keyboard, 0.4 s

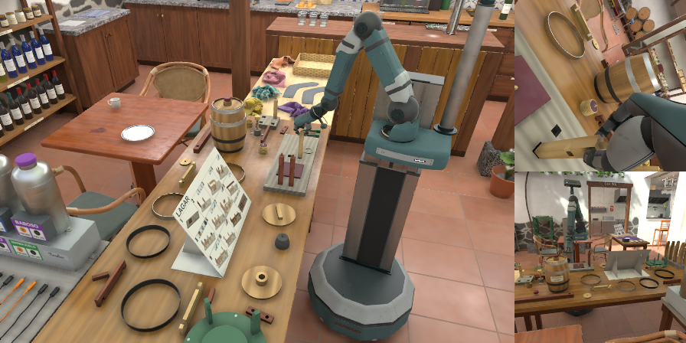R 219 887 1588, 8 94 33, -97 0 24, 6, tips 15 32 124, 15 62 125, 6 45 62. Base. Camera 1049, 0 57 82, 100 0 0

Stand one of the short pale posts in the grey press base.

> f9 x6
